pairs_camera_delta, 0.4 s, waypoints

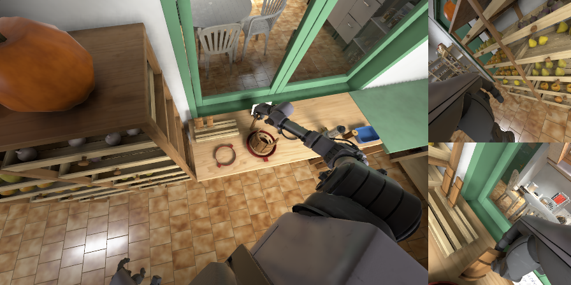R 275 -163 934, -1 36 93, -56 -77 29, 0, tips 14 35 124, 21 54 126, 5 45 63, -12 43 56, -28 40 51. L -308 478 553, -16 30 94, 90 43 1, 34, tips 15 -12 124, 23 -80 125, 5 -43 74, -11 -40 66, -27 -38 60. Base. Head -41 68. Camera 1010, 0 -37 -93

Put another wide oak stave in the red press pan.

R: position x=+99 y=+29 z=-6 rotation rx=-0.4 ry=-8.7 rz=-22.3 thumb thumb_x=+5 thumb_y=+18 thumb_z=-6 index index_x=-1 index_y=-19 index_z=-8 middle middle_x=+0 middle_y=+0 middle_z=+0 ring ring_x=+0 ring_y=+0 ring_z=+0 little little_x=+0 little_y=+0 little_z=+0 | L: position x=+0 y=+0 z=+0 rotation rx=-0.1 ry=-0.2 rz=+0.0 grip=+1 thumb thumb_x=+0 thumb_y=+0 thumb_z=+0 index index_x=+0 index_y=+0 index_z=+0 middle middle_x=+0 middle_y=+0 middle_z=-1 ring ring_x=+0 ring_y=+0 ring_z=+0 little little_x=+0 little_y=+0 little_z=+0 | base forward=+0 left=+0 turn_left=+0.0
